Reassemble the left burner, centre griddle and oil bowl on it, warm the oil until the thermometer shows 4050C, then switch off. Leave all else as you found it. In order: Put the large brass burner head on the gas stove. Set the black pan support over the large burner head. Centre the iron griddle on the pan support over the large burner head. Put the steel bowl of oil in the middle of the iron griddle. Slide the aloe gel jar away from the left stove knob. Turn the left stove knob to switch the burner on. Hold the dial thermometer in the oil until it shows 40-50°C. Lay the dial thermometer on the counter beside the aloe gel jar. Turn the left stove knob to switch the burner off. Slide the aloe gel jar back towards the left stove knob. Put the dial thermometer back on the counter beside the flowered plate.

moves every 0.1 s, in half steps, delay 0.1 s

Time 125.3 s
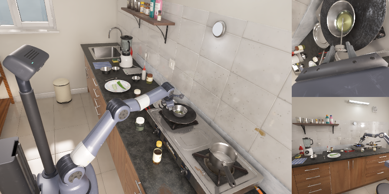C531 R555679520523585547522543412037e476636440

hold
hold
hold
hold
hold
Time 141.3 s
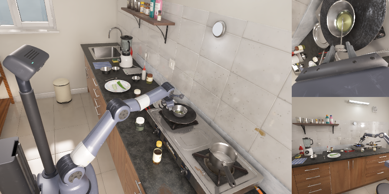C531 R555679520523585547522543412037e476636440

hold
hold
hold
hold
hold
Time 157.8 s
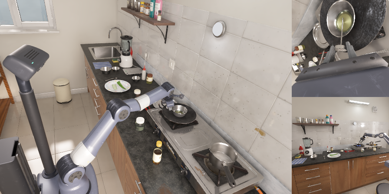C531 R555679520523585547522543412037e476636440

hold
hold
hold
hold
hold
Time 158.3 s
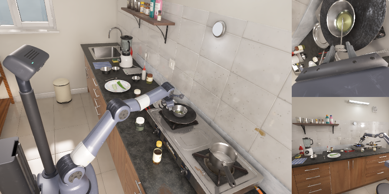C531 R555679520523585547522543412037e476636440

hold
hold
hold
hold
hold
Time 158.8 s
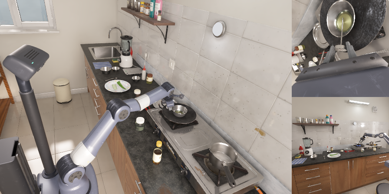C531 R555679520523585547522543412037e476636440

hold
hold
hold
hold
hold
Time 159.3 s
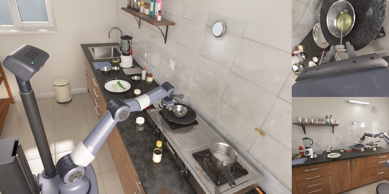C531 R555679520523585547522543412037e476636440

hold
hold
hold
hold
hold
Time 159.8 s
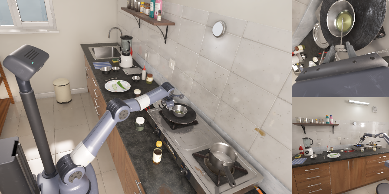C531 R555679520523585547522543412037e476636440

hold
hold
hold
hold
hold
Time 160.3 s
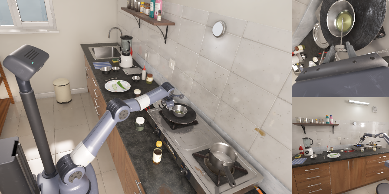C531 R555679520523585547522543412037e476636440

hold
hold
hold
hold
hold
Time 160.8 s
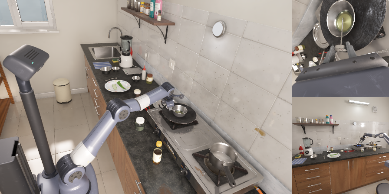C531 R555679520523585547522543412037e476636440

hold
hold
hold
hold
hold
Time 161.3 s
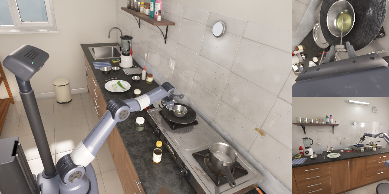C531 R555679520523585547522543412037e476636440

hold
hold
hold
hold
hold
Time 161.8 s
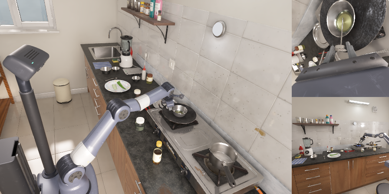C531 R555679520523585547522543412037e476636440

hold
hold
hold
hold
hold
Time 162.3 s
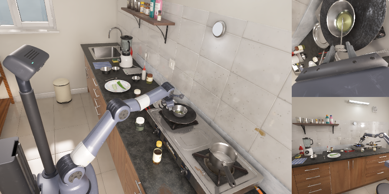C531 R555679520523585547522543412037e476636440

hold
hold
hold
hold
hold
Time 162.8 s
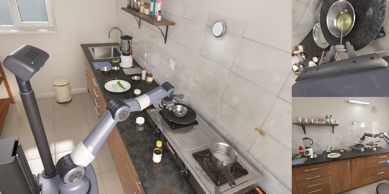C531 R555679520523585547522543412037e476636440

hold
hold
hold
hold
hold
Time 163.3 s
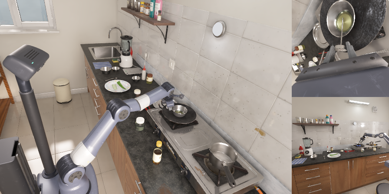C531 R555679520523585547522543412037e476636440

hold
hold
hold
hold
hold
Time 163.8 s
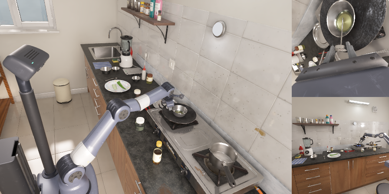C531 R555679520523585547522543412037e476636440

hold
hold
hold
R485472494500500496500
R471444491503500492500
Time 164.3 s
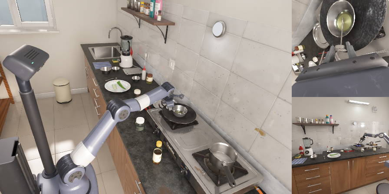C531 R555679520523585547522542412037e475634440

R463422490503500488500
R459426491501500488500
R436454497498494486500
R411490502494490481500
R393520506490488479500
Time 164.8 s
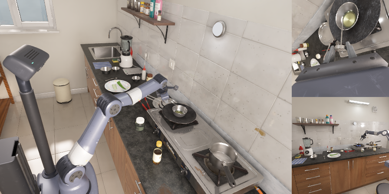C531 R541664519532582548530540413037e458621433

R384538509490486479500
R380548511489484477500
R378550509489484477500
R378550509489486477500
R380548509491486477500
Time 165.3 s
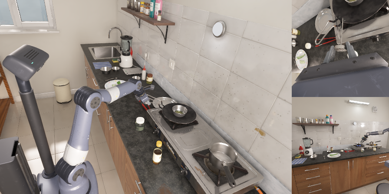C531 R510676522544578545548522415037e439612426

R384550511490484479500
R386556509490484479500
R401574507490488481500
R421594505492490485500
R449614504495494491500
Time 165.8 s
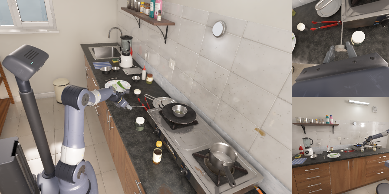C531 R483690524553572544560505420037e431611426

R472620501498496496500
R486608498
R492588497
R496562496500500500500
R498540496
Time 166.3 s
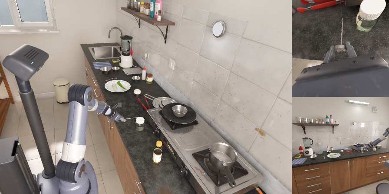C531 R475722525555571544563500422037e432619444

R500518498
R500504498500500500515
hold
hold
hold
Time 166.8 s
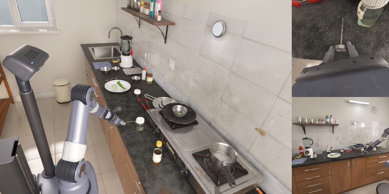C531 R475725525555571544563500422052e432620446

hold
hold
hold
hold
R502500500
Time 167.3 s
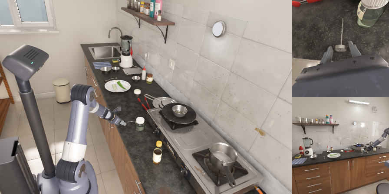C531 R475725525555571544563500422052e432620446

hold
R502498498
hold
hold
R483476486500500500506
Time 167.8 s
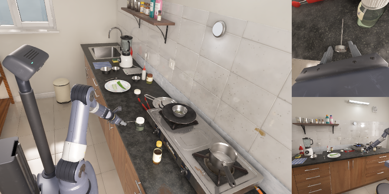C531 R475725525555571544562500422052e432620446

R471450475500500498500
R480428464495498489500
R508424461488496479500
R550430451480492464500
R585442443472488449500
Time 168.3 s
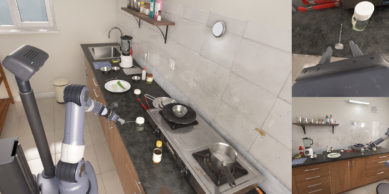C531 R473712518560568542563492423058e428614434

R604446437467488438500
R610450436465488434500
R612470434463486434500
R608500436465486436500
R603530439467488436500
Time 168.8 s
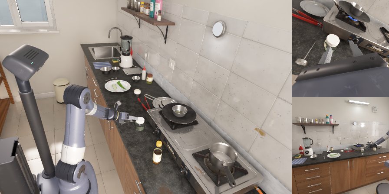C531 R499698502586538534551437442058e433613430

R595554444468488440500
R580564455473488451500
R566558467480490464500
R561542491488494479500
R555522510
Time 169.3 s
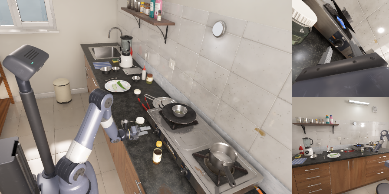C531 R525712489592501539515406468058e460631449

R549510515
R537502514502500500460
R519500506500500500460
R506498501500500500460
R500498498500500500460
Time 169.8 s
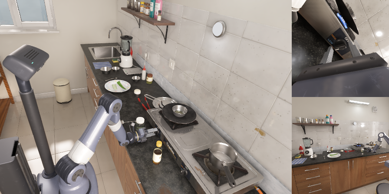C531 R535714493592500539513406468047e465634450

R498496498500500500462
hold
hold
hold
hold
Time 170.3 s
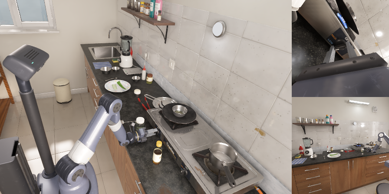C531 R535714493592500539513406469038e465634450

hold
R496496498
hold
hold
R496494498540502517500
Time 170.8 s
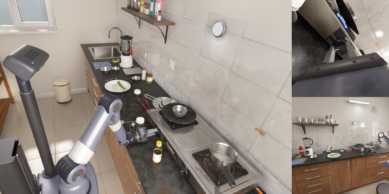C531 R535714493592500539513406469038e464634450

R496494498579502533500
R496494498592502538500
R496494498596500541500
R496494498596502541500
R496494498596502541500
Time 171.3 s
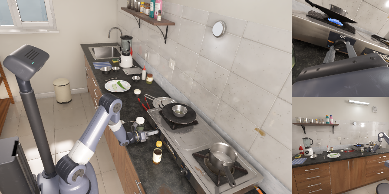C531 R535714493592500539535457417038e464634450

R496494498598502541500
R496494498596502539500
R496494498596502539500
R496494498596502539500
R496494498596502541500
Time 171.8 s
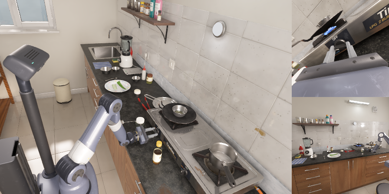C531 R535714493592500540534550420038e465634450

R496494498598504541500
R496494498598504543500
R496494498590504540500
R496494496569504532500
R496496496542504521500
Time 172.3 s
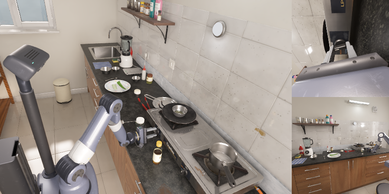C531 R535714493592499540506599489038e465635450

R496496498521502510500
R496496498508502505520
hold
hold
R498500496
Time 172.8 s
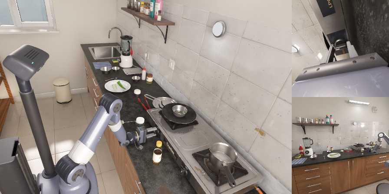C531 R534713493592499540501600502051e464634450

hold
hold
R500498498
hold
hold
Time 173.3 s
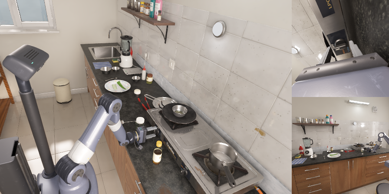C531 R534713493592499539500600503058e464634450

hold
hold
hold
R500500498
hold
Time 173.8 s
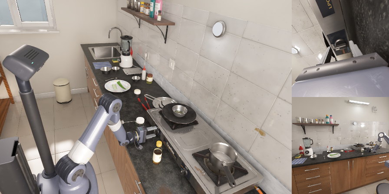C531 R534713493592499539500600503058e464634450

hold
hold
R472492485498500500500
R446484476494502499528
R445474484482504496500
